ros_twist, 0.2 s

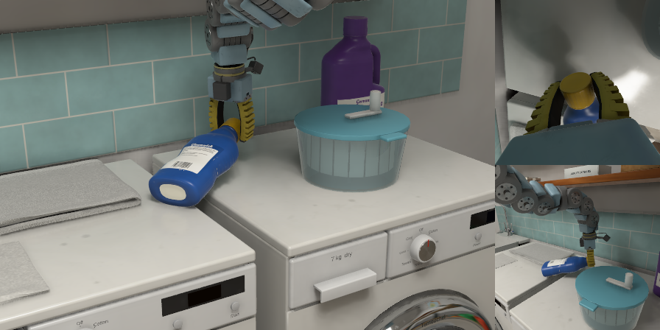R 588 -6 73, 5 -5 -100, -84 -55 -1, 46. Base. Camera -711 724 537, 81 -48 -34, -51 -86 -1

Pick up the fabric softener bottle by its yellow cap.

twist: {linear: {x: -0.020, y: 0.033, z: 0.105}, angular: {x: -0.41, y: -0.26, z: 0.00}}
gripper: {position: 0.036}
cmd_vel: {linear: {x: 0.000, y: 0.000}, angular: {z: 0.00}}
